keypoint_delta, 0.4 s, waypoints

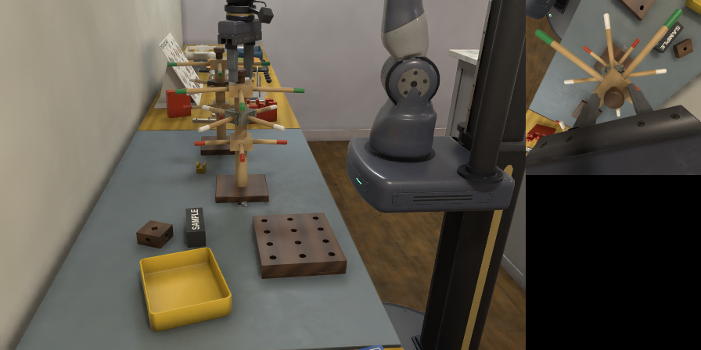R -49 222 1078, 0 100 0, -51 0 -86, 52. Base. Camera 1323, 0 40 91, 100 -1 0

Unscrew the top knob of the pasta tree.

R500499499478500466519500535 B500500500
